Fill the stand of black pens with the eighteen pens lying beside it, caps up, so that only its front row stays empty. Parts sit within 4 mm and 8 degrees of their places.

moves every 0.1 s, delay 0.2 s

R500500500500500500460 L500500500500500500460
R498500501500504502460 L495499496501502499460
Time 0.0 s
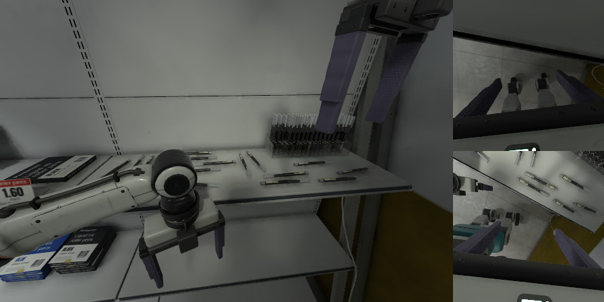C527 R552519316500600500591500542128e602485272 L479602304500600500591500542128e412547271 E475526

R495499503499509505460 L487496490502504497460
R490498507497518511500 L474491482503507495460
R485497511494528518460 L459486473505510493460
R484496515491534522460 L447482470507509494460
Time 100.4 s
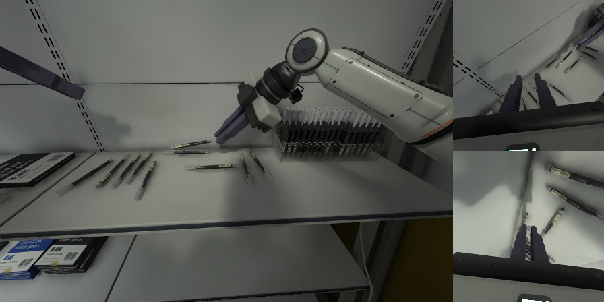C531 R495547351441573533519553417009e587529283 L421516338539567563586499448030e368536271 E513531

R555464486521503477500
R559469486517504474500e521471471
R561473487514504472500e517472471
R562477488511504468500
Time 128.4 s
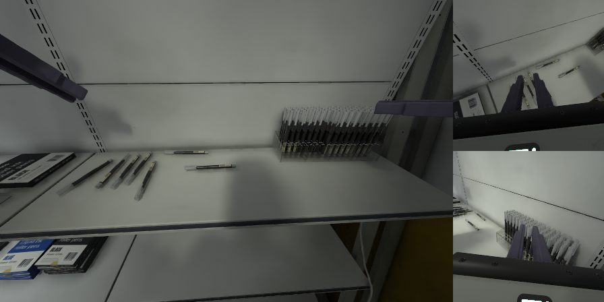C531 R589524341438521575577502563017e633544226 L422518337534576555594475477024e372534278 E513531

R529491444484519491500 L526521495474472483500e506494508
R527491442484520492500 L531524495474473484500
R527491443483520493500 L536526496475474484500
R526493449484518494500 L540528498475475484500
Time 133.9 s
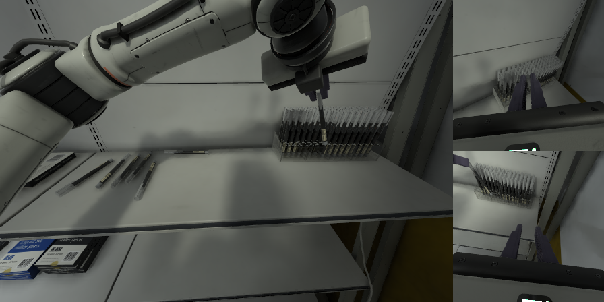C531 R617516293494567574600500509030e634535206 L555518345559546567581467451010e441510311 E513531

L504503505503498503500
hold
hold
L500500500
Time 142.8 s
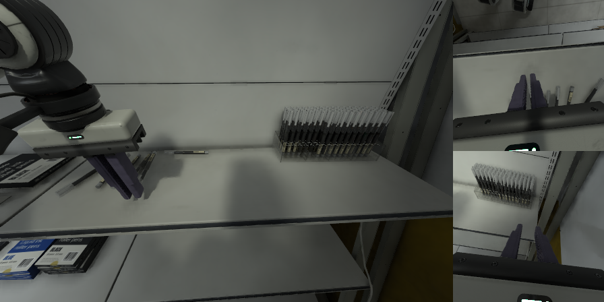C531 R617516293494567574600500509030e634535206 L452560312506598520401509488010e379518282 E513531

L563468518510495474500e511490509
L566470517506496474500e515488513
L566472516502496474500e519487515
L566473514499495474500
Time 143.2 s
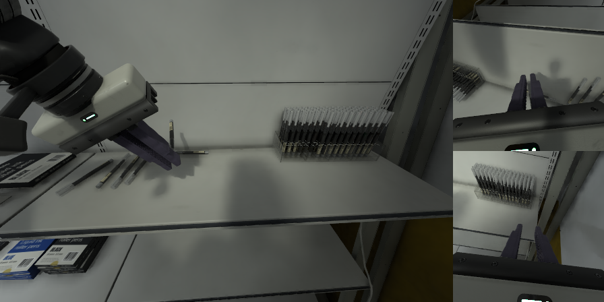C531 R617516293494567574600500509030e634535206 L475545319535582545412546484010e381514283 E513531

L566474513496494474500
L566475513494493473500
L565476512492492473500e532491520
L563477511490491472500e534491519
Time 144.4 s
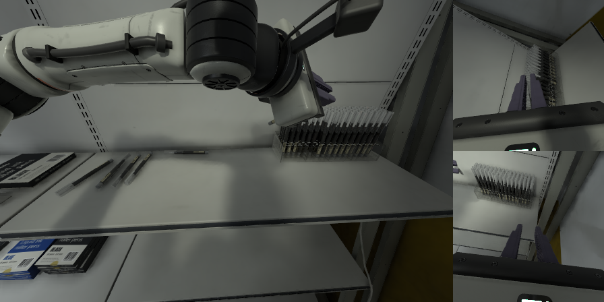C531 R617516293494567574600500508030e634535206 L552516335577526559525572435010e427506308 E513531

L513502517477472473500e552507499
L507505517477472475500e550506495
L502507516478474479500e543504492
L499508514481477483500
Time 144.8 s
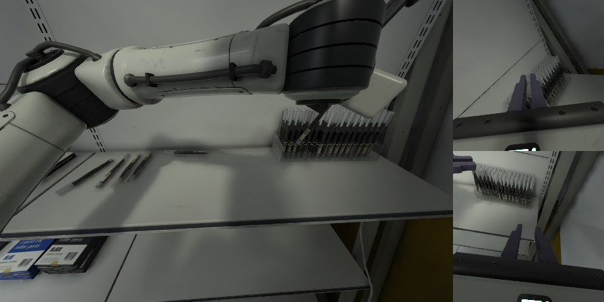C531 R617516293494567574600500508030e634535207 L562515342559521578573527437010e450511310 E513531

L498506510487483489500
L498504506493490494500
L499502503497496497500
hold
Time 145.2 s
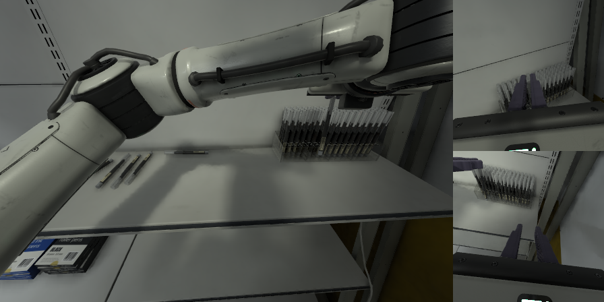C531 R617516293494567574600500509030e634535206 L562518348537532587593491464010e466512307 E513531

hold
hold
L497497499507499495500
L493495499513498490500
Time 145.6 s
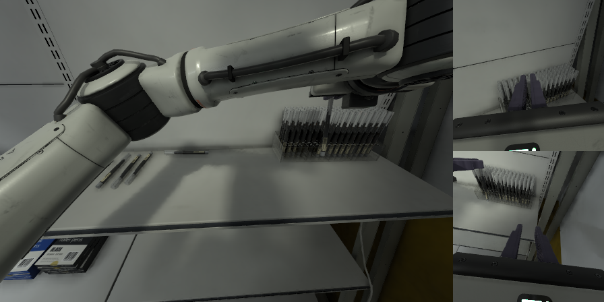C531 R617516293494567574600500509030e634535206 L562518349535533588594487468010e467513307 E513531

L491495499515498488500
L491495499515497489500
L492496498515497489500e498506503
L493499500514497489500e500506502
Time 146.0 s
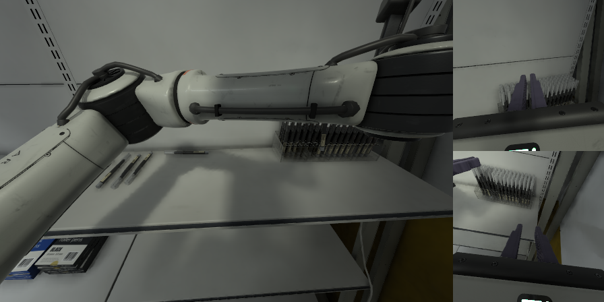C531 R617516293494567574600500509030e634535206 L559516348536511593592480467010e464515309 E513531

L496502509509498493500
L501504516
L502505512
L500506504
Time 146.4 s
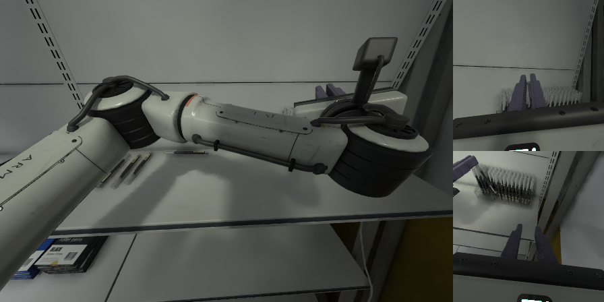C531 R617516293494567574600500509030e634535207 L556516351532491594591474467010e463518310 E513531

L498504499
L498502499
L501500500499500503500
L505500502498500506500
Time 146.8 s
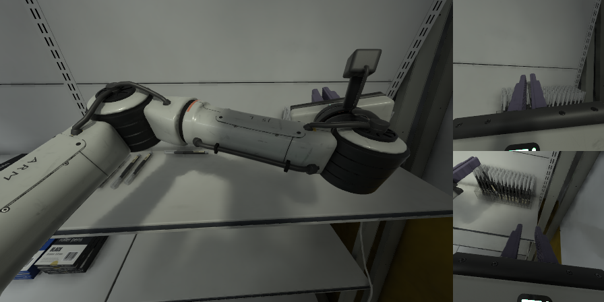C531 R617516293494567574600500509030e634535207 L556518352533492594591474466010e463520311 E513531

L513500504496500511500
L520501506495500515500
L521505505496500516500e517489489
L518509503497500513500
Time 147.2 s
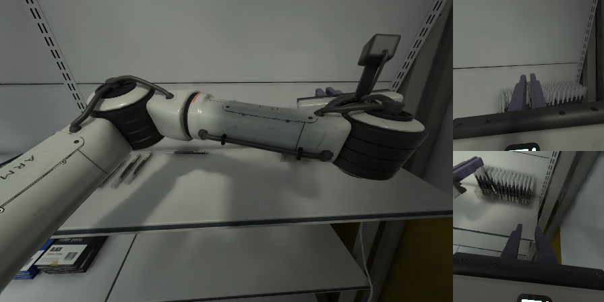C531 R617516293494567574600500509030e634535207 L560518354533500594593485468010e465518310 E513531

L510513501498500508500
L503515500
L499514500
L499510500
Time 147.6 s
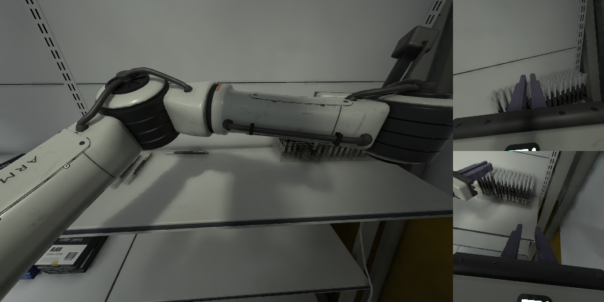C531 R617516293494567574600500509030e634535207 L566523355532509594595499468010e471516306 E513531

L500505500
hold
hold
hold
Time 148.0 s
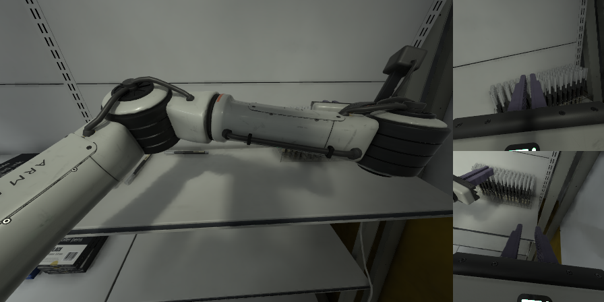C531 R617516293494567574600500509030e634535207 L566526355532509594595499468010e471518307 E513531

L500500500500500500510
L500500500500500500507
hold
hold
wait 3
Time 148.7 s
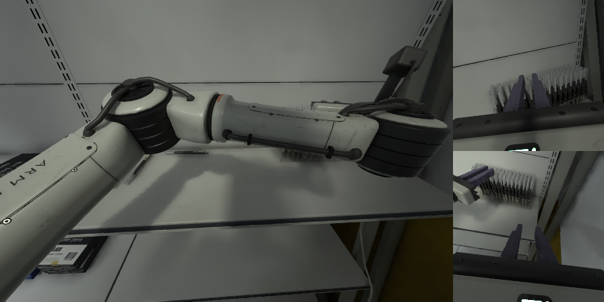C531 R617516293494567574600500509030e634535206 L566526355532509594595499468017e471518307 E513531

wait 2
L496499490
L491498480498500501500e495491499
L479500478488500509500
L466505482478500519500
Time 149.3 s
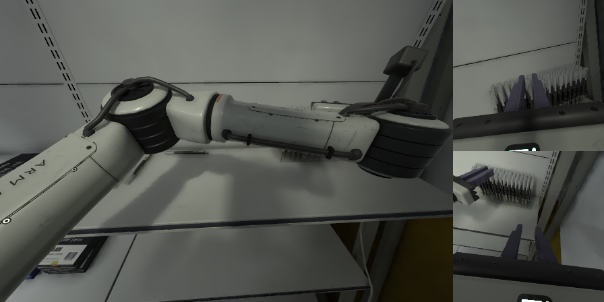C531 R617516293494567574600500509030e634535206 L566526353532509594595499468017e471518307 E513531

L453510488473496523500
L444513494473490523500e487482496
L438514498476484520500e488473490
L433514501480478515500e486467486
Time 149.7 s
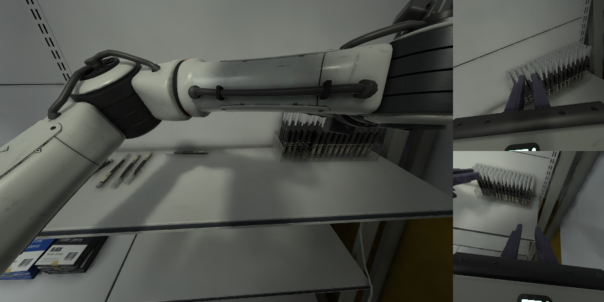C531 R617516293494567574600500509030e634535206 L552528346525540588594511469017e464512307 E513531

L430513504486472508500e483468485
L430513506491469501500e480471485
L434513507494468495500e476474485
L438513507496467491500e475476484
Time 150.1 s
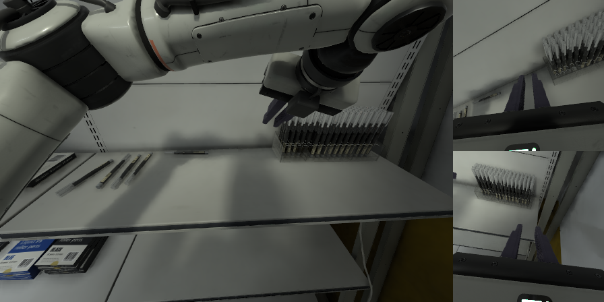C531 R617516293494567574600500509030e634535206 L523535346488566574596526493017e457499302 E513531

L441514507498467486500e472479485
L445515506499468482500e466489492
L449516507499468479500e459501501
L452516508499469477500e454509505
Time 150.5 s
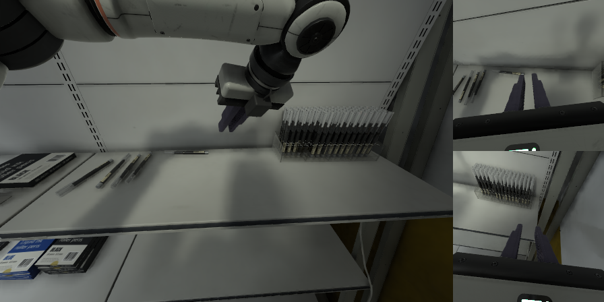C531 R617516293494567574600500509030e634535206 L495540349465574558591513539017e445489296 E513531

L454517508498470475500e448513504
L457516508499471473500e444517500
L459516508499472472500e441522496
L462516509499473471500e439530493
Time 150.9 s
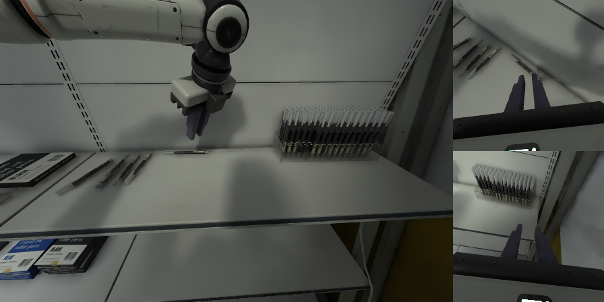C531 R617516293494567574600500509030e634535206 L474547352470587540563486577017e424491296 E513531

L467515509498477472500
L473513508499482476500
L482510506499487484500
L490507503500493491500
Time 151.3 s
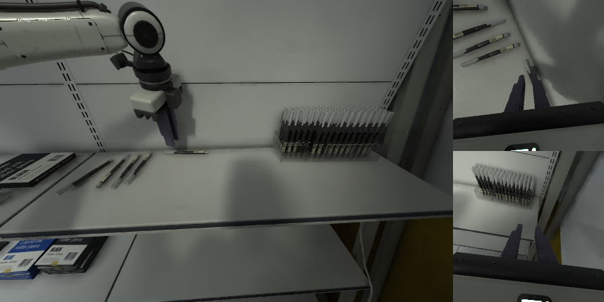C531 R617516293494567574600500509030e634535206 L457554356496595531518470594017e399503293 E513531

L496504502500497496500
hold
hold
hold
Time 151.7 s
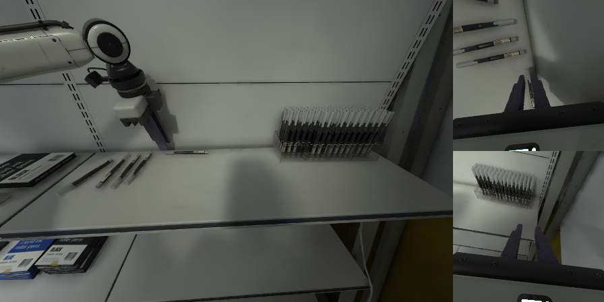C531 R617516293494567574600500509030e634535206 L452558358509595531500469595017e389510290 E513531

L500507505
L500513508
L500516506
L500514502
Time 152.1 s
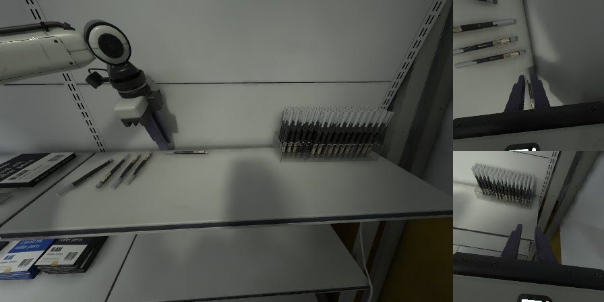C531 R617516293494567574600500509030e634535206 L452559359509595531500469595017e390510291 E513531

L500510500
L500505499500500499500
L500502495495495496500
L501501490489490492500
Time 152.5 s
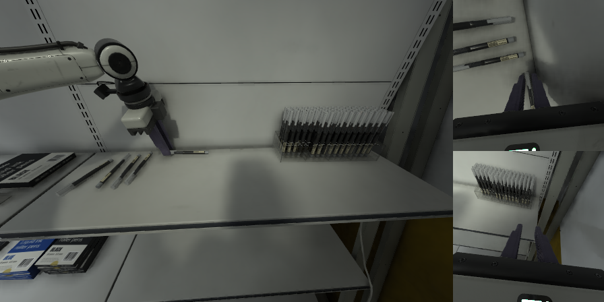C531 R617516293494567574600500509030e634535206 L452565360508595530500469595017e389513292 E513531

L501501488488488485500e492506495
L501501487490488478500
L501500487493488469500
L502500487496489465483
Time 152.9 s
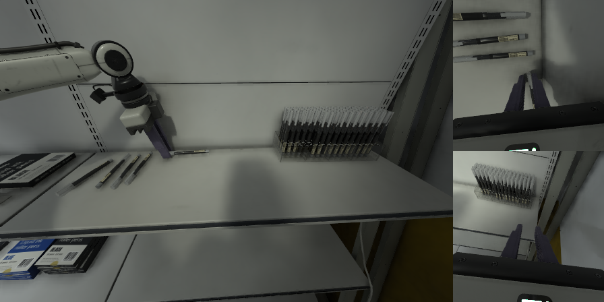C531 R617516293494567574600500509030e634535206 L452566357518596520485482597017e387514291 E513531

L501500492499493477500
L500500498500497492500
hold
hold
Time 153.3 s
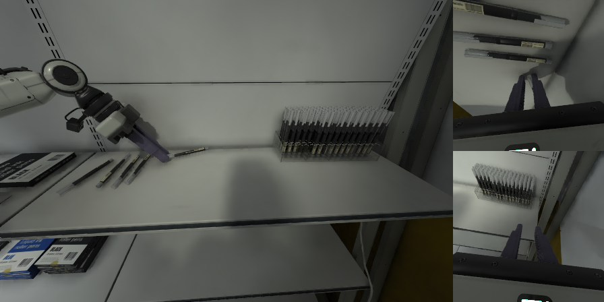C531 R617516293494567574600500509030e634535207 L453566352553582520466499594017e374528280 E513531

hold
hold
L500500500
hold
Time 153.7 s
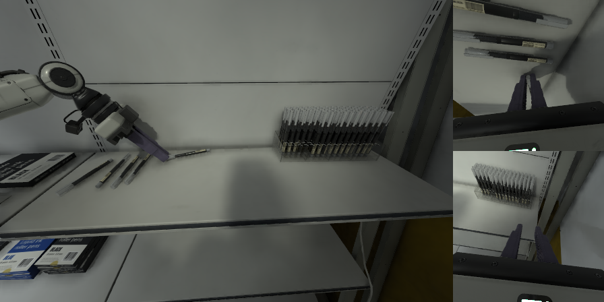C531 R617516293494567574600500509030e634535207 L453565352554582520466500594010e374528279 E513531

hold
L500490500
L501478500502502501500
L508468498511510504500
L516463497520519507500e504486501
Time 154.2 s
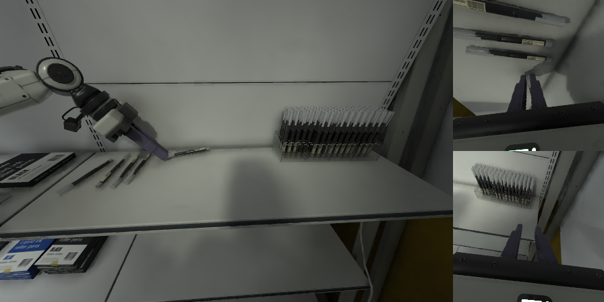C531 R617516293494567574600500509030e634535206 L452563352554582520466500594010e374528280 E513531

L520467496526524509500e503487499
L523474495530526510500
L524479495531527510500
L525480496531527509500
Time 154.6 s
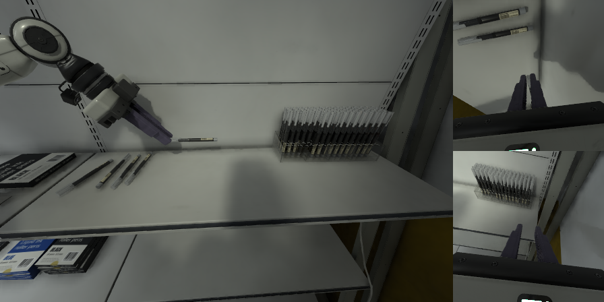C531 R617516293494567574600500509030e634535206 L459548351552580531496466594010e376522280 E513531

L526482496532526509500
L527483495533526509500
L528484494533526509500
L529484494533525509500e498501498
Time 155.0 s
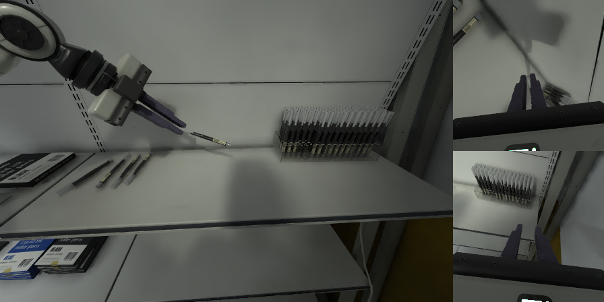C531 R617516293494567574600500509030e634535206 L471540349556569546537430561010e375522280 E513531

L530485494534524508500e499501498
L532485494534524507500
L534485493534524507500
L535485492534524507500
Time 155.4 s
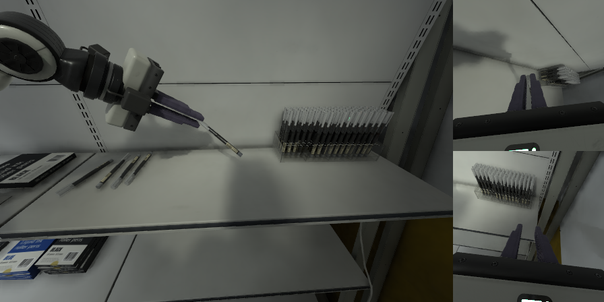C531 R617516293494567574600500509030e634535206 L484533346567551554560420501010e375523279 E513531

L538485492535522506500
L541485491535521505500
L544486491535519505500e514493517
L547486492534516504500
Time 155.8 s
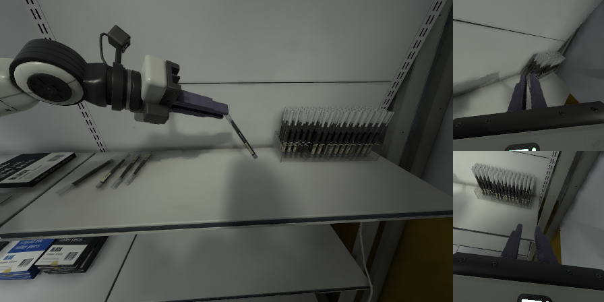C531 R617516293494567574600500509030e634535206 L500526343581531550558442442010e377524283 E513531

L550487493530511503500e528498531
L552489495525505502500e537505538
L555490500517495502500
L556490505508485502500
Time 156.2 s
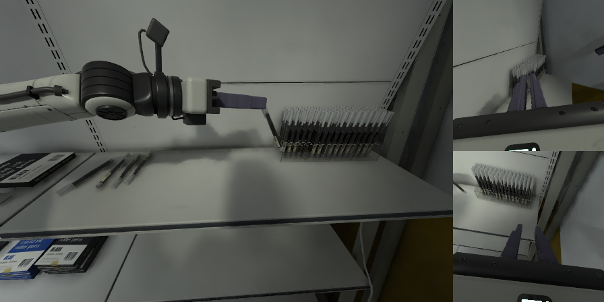C531 R617516293494567574600500509030e634535207 L522521339589514542545482412010e386521293 E513531

L550492510496475502500
L541496512487469502500
L528501512482469503500e584462501
L518504511481473503500e568469491
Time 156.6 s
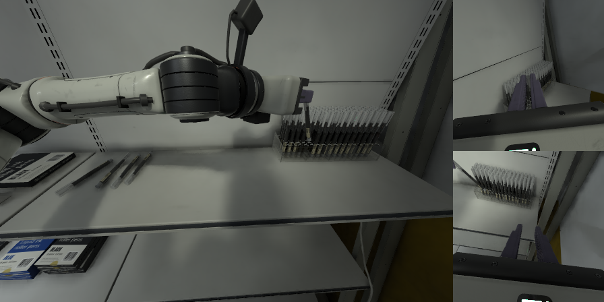C531 R617516293494567574600500508030e634535206 L545518342575516564565489425010e415518310 E513531

L509505508485481502500e545482491
L504505506491489501500e525492494
L500502504496495500500
hold
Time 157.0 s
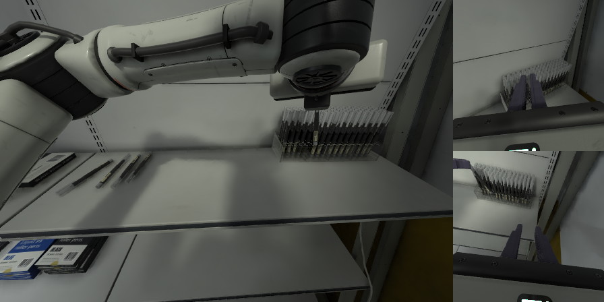C531 R617516293494567574600500509030e634535206 L552520346550536579587478456010e445506309 E513531

hold
hold
L501501510
L501503519
L501505514
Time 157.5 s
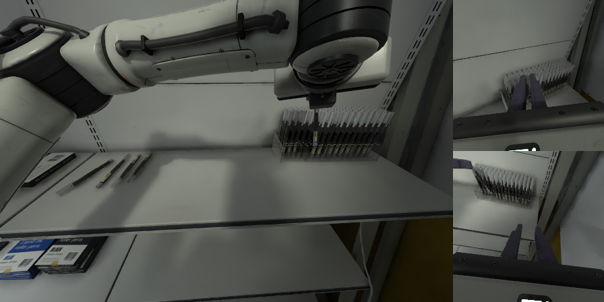C531 R617516293494567574600500509030e634535206 L552520346548538580588477458010e448505308 E513531

L500505504501500499500
L498503499
L497502499500500500500
L500501501499499503500
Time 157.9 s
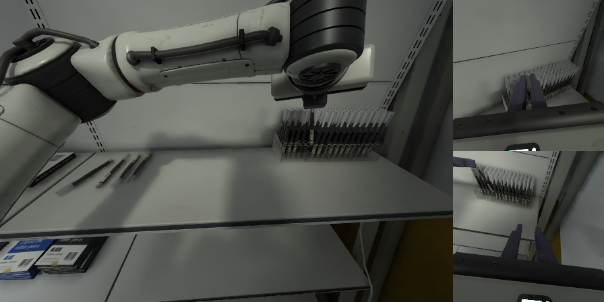C531 R617516293494567574600500509030e634535206 L553522351548537580588477458010e447508309 E513531

L504500502498500506500
L512499504496500511500
L518501505495500516500
L519505504496500516500
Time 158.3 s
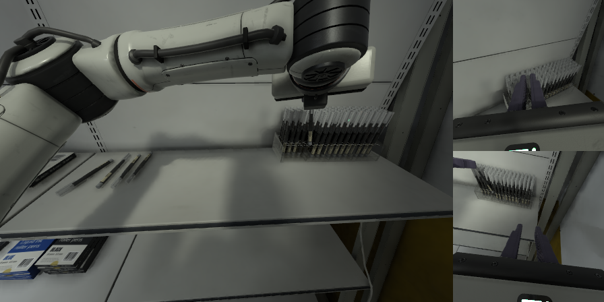C531 R617516293494567574600500509030e634535206 L553522352546540579589480459010e449507309 E513531

L516508503497500513500
L509512501499500507500
L502514500500500502500
L499516500e498503503
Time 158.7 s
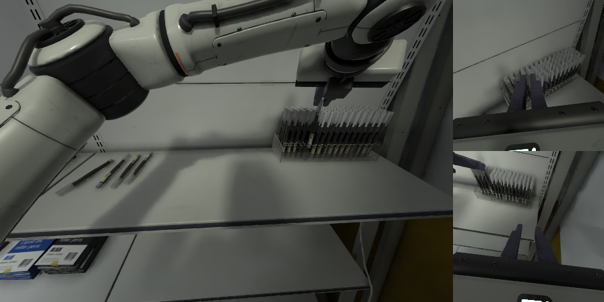C531 R617516293494567574600500509030e634535206 L560524354535555576591497460010e463504304 E513531

L499514501
L500508499
L500503500
L500500500
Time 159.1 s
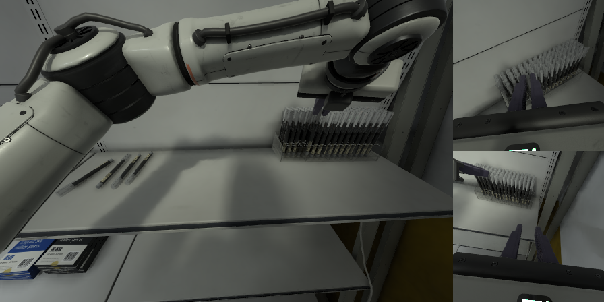C531 R617516293494567574600500509030e634535206 L561530354534555576591499460010e464506304 E513531

hold
L500500500500500500510
L500500500500500500507
hold
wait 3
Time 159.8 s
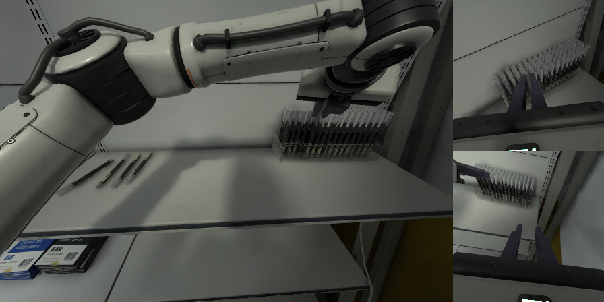C531 R617516293494567574600500509030e634535206 L561531354534555576591499460010e464506305 E513531

hold
hold
hold
L497494492
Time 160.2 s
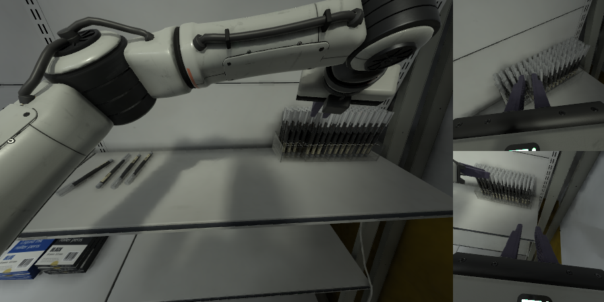C531 R617516293494567574600500509030e634535206 L561531354534555576591499460017e464506305 E513531

L493488483500503501500
L489486480502515506500
L485487481505528512507
L475489483507535515500e445501511
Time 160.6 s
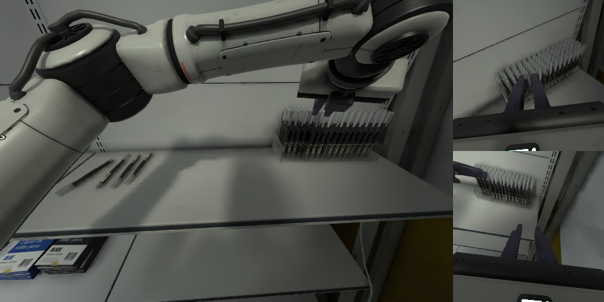C531 R617516293494567574600500509030e634535206 L560529350535555575591500458017e462505304 E513531

L466491484509536516500
L456493485511534516500
L449497487512532515500
L444500489512529514500
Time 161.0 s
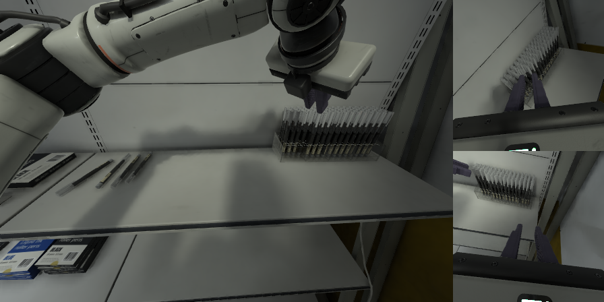C531 R617516293493567574600500509030e634535206 L549523342556558560560522423018e440505308 E513531

L440502489512526514500
L438504489513524514500e444518485
L436507490513522514500
L434509490513520514500
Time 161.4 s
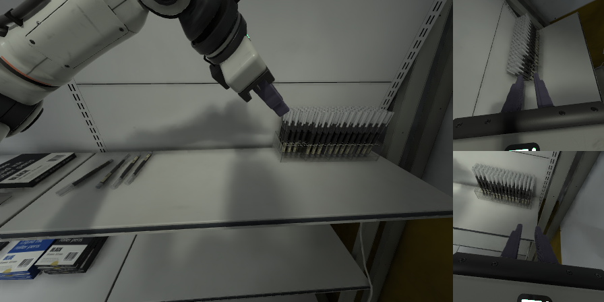C531 R617516293493567574600500509030e634535206 L525523337566561544515546413024e413514308 E513531

L434512490512520513500
L434513490512519513500
L433515490513517514500e460519465
L433516490513516515500e463516461
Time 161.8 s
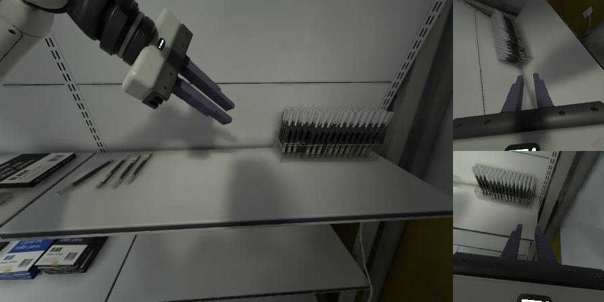C531 R617516293493567574600500509030e634535206 L497526332566566536479563425024e390524298 E513531

L434517489513516515500
L434519489513516515500
L434520489513515516500
L434521489513514517500
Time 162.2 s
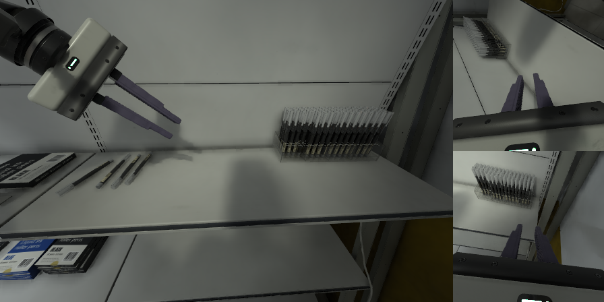C531 R617516293493567574600500509030e634535206 L468533328561572534449568448024e374532281 E513531

L434522489514514518500
L436524488514515520500
L438524488514514522500e491514454
Re501501502 L441525490515514524500e496516457
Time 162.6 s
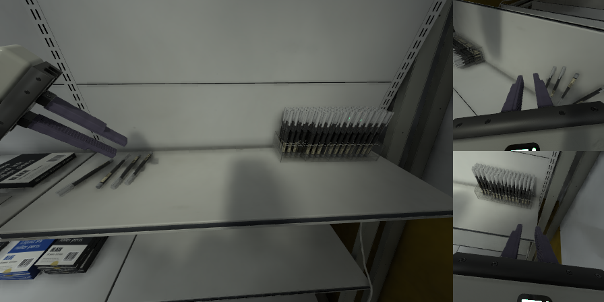C531 R617516293493567574600500509030e634535206 L440542323551577538425561476024e364540260 E513531

L445524491515514527500
L456521493514513528500
L469517495512511526500
L483510498508508520500
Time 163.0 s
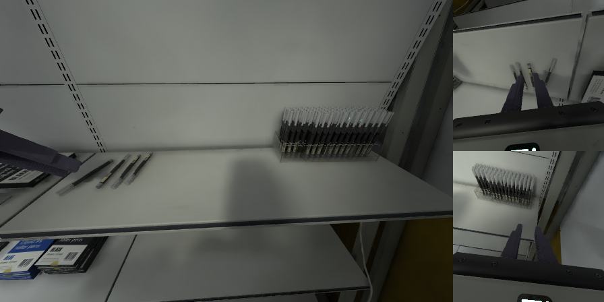C531 R617516293494567574600500509030e634536207 L414552318531582548406533506024e362547239 E513531

L493504500504505513500
L498502501502502506500
hold
hold
